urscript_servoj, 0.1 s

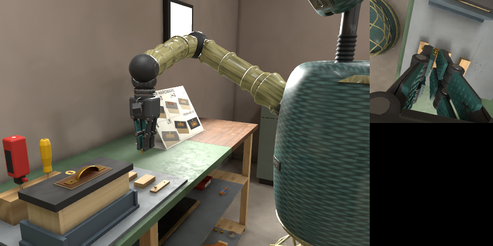R joints 124 40 69 121 113 79 11, 587 -80 983, 0 0 -100, 90 -45 0, 8. Torso joints 523. Base. Camera 449 764 1257, 2 -97 -24, -100 -2 1
servoj([2.1611, 0.6923, 1.2000, 2.1191, 1.9670, 1.3701, 0.1929])
rq_move(237)
set_torso([0.523])
set_base([0.000, 0.000, 0.0000])

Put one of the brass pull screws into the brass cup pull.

servoj([2.1549, 0.6108, 1.2289, 2.0214, 2.0002, 1.3853, 0.1790])
rq_move(255)
set_base([0.000, 0.000, 0.0006])
